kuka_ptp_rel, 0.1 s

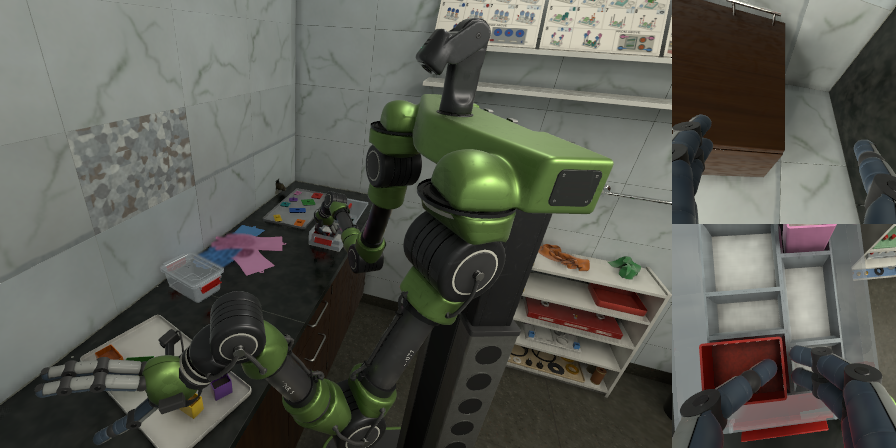R joints 76 10 96 18 -71 120, 207 -741 52, -21 -28 -94, -91 41 8, 12, tips 0 -15 145, 12 14 146, -12 14 146. L joints 15 16 135 4 -109 6, 615 359 400, 96 26 -14, -11 -13 -98, 126, tips 0 75 145, 12 -74 147, -12 -74 147. Torso joints 688. Base. Camera 321 691 866, -9 -88 -46, -100 7 6

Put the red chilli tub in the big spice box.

R: GRIP(16.3)
